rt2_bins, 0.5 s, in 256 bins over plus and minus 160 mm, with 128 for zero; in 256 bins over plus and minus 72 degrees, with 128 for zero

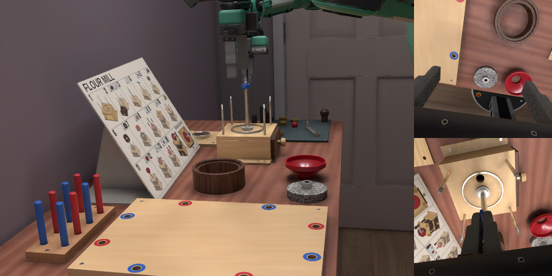R 574 -94 1009, 0 21 -98, -100 2 0, 3. L 530 279 1098, 0 0 -100, 0 -100 0, 110. Base. Camera 317 1379 1253, 24 -93 -26, -97 -24 -6

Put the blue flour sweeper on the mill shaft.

0 128 128 89 127 128 128 254 128 128 128 128 128 128 0 128 128 128
